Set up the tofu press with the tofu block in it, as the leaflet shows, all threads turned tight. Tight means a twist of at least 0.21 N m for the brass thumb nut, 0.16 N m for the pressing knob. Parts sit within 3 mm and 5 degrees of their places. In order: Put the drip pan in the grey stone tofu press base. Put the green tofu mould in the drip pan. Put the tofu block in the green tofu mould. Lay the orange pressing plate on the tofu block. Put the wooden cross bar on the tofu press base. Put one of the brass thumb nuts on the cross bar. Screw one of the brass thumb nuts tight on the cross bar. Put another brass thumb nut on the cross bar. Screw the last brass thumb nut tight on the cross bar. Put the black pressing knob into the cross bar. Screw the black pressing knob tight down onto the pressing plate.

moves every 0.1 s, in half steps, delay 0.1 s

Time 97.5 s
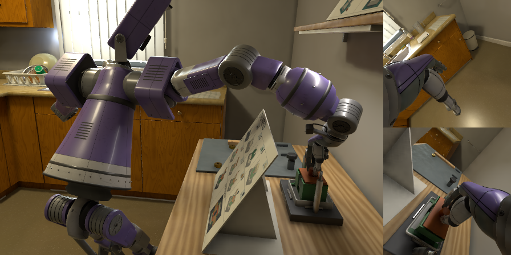C516 R590597461499600501506499600015t515529624i524560626m506558625r490543556e530520458 L417588640500600500462500407096t515512623i521394624m504394625r487393622e350585602

R500500500
hold
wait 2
R496510501
R494518501
R498514502
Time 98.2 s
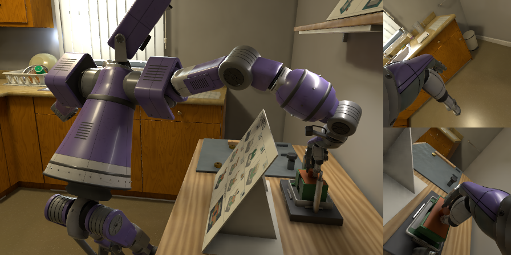C516 R590599461499600501506499600015t515529624i525560626m506558625r490543556e530521458 L417588640500600500462500407096t515512623i521394624m504394625r487393622e350585602

R500504500
hold
hold
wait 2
Rt501509498i498494498m500497499
Rt501500500i500499500m500499500
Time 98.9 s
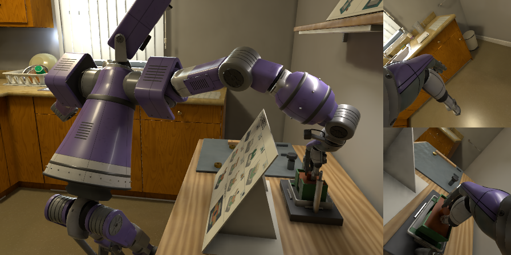C516 R590599461499600501506499600016t515529624i524560626m506558625r490543556e530521458 L417588640500600500462500407096t515512623i521394624m504394625r487393622e350585602

Rt500499500i500501500m500501500
Rt500499500i500502500m500502500
Rt500499500i500502500m500503500
Rt500498500i500503500m500503500
Rt500493499i500509499m500511499r500499504
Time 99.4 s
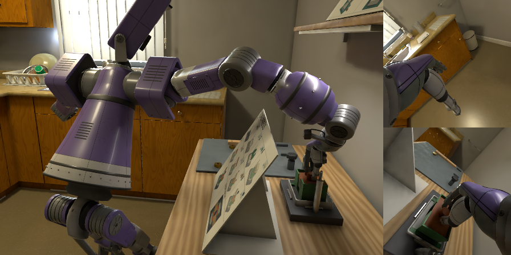C516 R590599461499600501506499600022t515526625i525564626m506561626r490543556e530521458 L417588640500600500462500407096t515512623i521394624m504394625r487393622e350585602

Rr500499505
Rt500497500i499506500r500499505
Ri499502500r500499505
Rt500501500r500499505
Rt500501500r500499504
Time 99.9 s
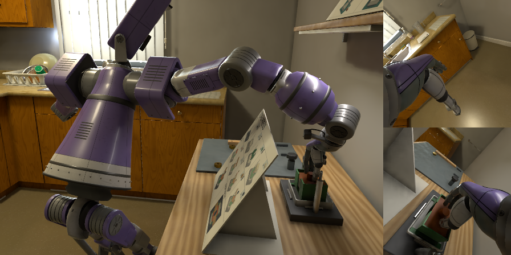C516 R590599461499600501506499600036t515521624i524572625m506571625r490541564e530521458 L417588640500600500462500407096t515512623i521394624m504394625r487393622e350585602

R500494500
R500484500
R500480500
hold
hold
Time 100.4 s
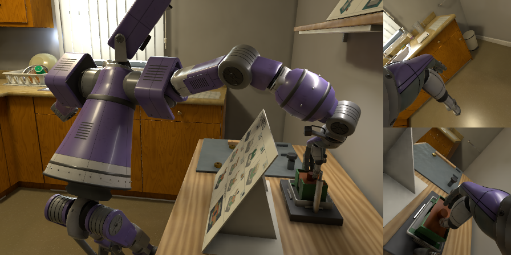C516 R590596461499600501506500600035t515522624i524572625m506571625r490540566e529519458 L417588640500600500462500407096t515512623i521394624m504394625r487393622e350585602

hold
hold
L500498500
R500492502502500500500e498492498 L500490500e502490500
R500478502e500476498 L500474500e500476498
R500464500e502458498 L500458500502500500500e499460496
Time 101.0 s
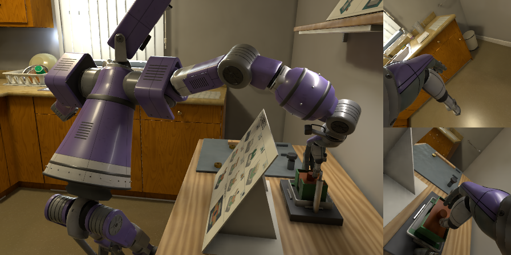C516 R589594461499600501506499600035t515522624i524572625m506571625r490540566e530517457 L417584640500600500463500407096t515512623i521394624m504394625r487393622e350583602

R500454500502500498500e502450498 L500450500e501450496
R500444500e498444498 L500440500e502446498
R500450500e499448494 L500446500500500498500e501448494
R500460500e500454492 L500456500e497454487
R500460500e498454489 L500458498502500500500e497452487
